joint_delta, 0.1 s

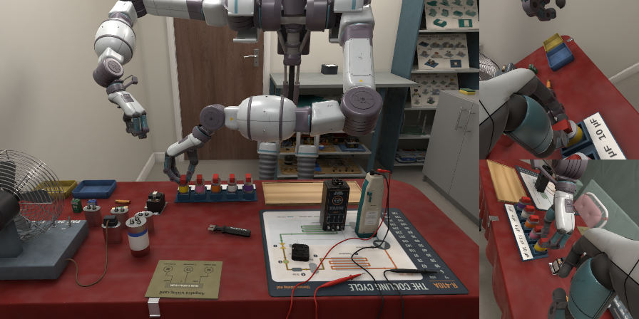R joints 59 103 -84 114 128 -34 -74, 373 -526 195, 1 -1 -100, 57 82 0, 10, tips 24 37 133, 26 80 136, 8 54 93. L joints 64 6 -90 95 44 -52 18, 440 -336 85, -1 -2 -100, -25 97 -2, 12, tips 21 -40 153, 33 -72 154, 9 -73 154. Torso joints 555. Base. Camera 1438 65 600, -90 -18 -39, -19 98 -1

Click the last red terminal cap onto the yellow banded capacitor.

R502502502502500500500500t500500500i500500500m500500499 L502501502504500495501489t500501500i500500499m500501500 B500500500
